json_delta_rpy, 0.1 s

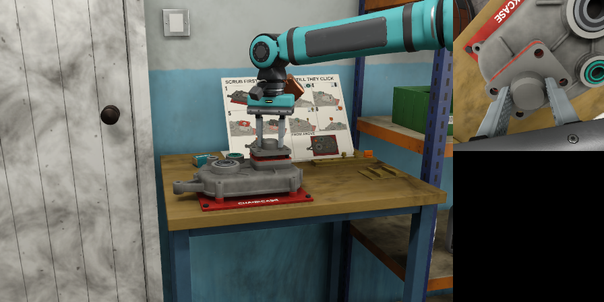R 691 168 127, 0 0 -100, 79 61 0, 42. Camera -39 819 360, 79 -56 -25, -58 -81 -2

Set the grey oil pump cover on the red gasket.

{"arm": {"position": {"x": 0.4, "y": -0.1, "z": -3.4}, "grip": 0.29}}
